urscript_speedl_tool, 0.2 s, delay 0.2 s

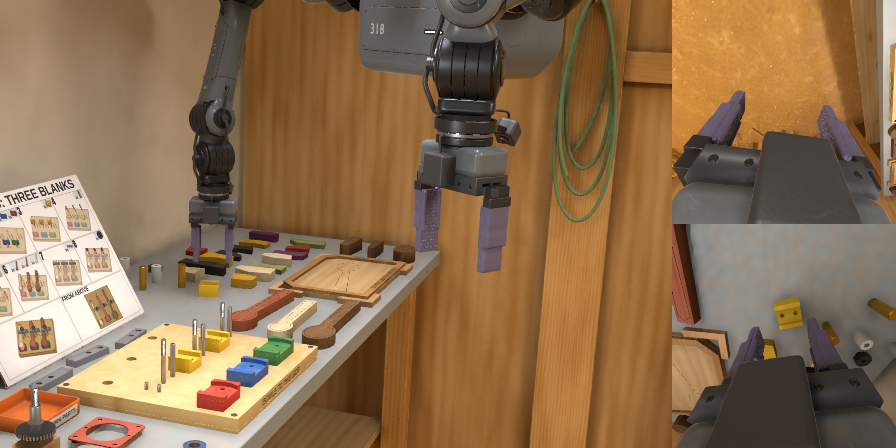R -239 511 1963, 0 100 0, -100 0 1, 56. L 149 262 1074, 0 100 0, -59 0 81, 94. Base. Camera 1456, 1 22 98, 100 -4 0

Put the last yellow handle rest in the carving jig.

speedl(in_tool([-0.007, 0.001, 0.019, 0.00, 0.00, 0.00]), a=5) # right
rq_move(102) # right
speedl(in_tool([0.000, 0.000, 0.000, 0.00, 0.00, 0.00]), a=5) # left
rq_move(0) # left
set_base([0.000, 0.000, 0.00])
